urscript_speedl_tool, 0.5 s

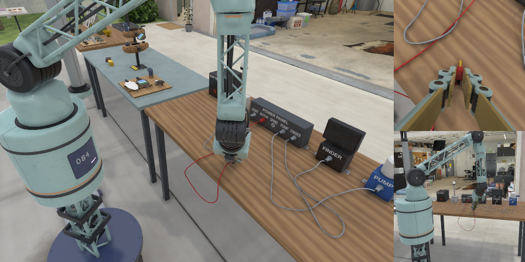R 153 692 789, 15 83 54, 96 0 -27, 14. Base. Camera 742, 0 57 82, 100 0 0

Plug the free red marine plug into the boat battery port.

speedl(in_tool([0.189, -0.111, 0.065, -0.16, -0.01, 0.24]), a=5)
rq_move(255)
set_base([0.000, 0.000, 0.000])
